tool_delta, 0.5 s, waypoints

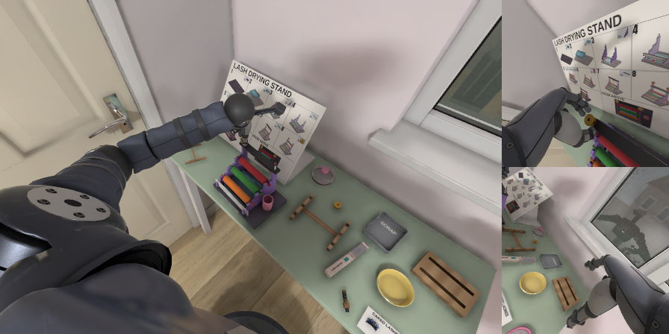R 454 474 21, 8 94 33, 21 -34 92, 96, tips 15 -12 123, 24 105 125, 7 107 126, -10 40 66, -21 39 60. L -23 530 544, 2 100 1, 15 0 -99, 29, tips 15 -25 124, 24 -69 126, 7 -69 125, -10 -41 66, -22 -40 59. Base. Head 33 51. Camera 703, 0 78 62, 100 0 0

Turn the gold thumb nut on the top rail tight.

R500500500i500501500m500500500r500500500l501500500 L500500504500499458501t500500500i500500500m500500500r500501500l501500501 B500500500 E499500
